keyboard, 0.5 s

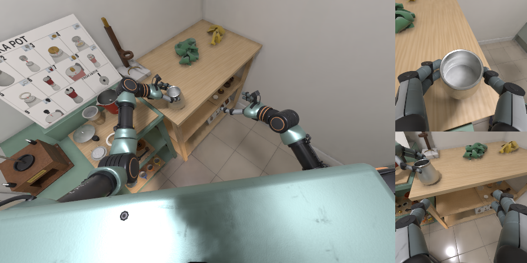R 170 518 427, -52 45 72, 81 0 59, 118, tips 0 -68 145, 12 67 147, -12 67 147. L -129 565 525, 66 60 46, 56 1 -83, 71, tips 0 45 145, 12 -41 147, -12 -45 147. Base. Camera 1429, 0 88 47, 100 0 0

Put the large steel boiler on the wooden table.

R> x1 L> d1 f2 w1 x15
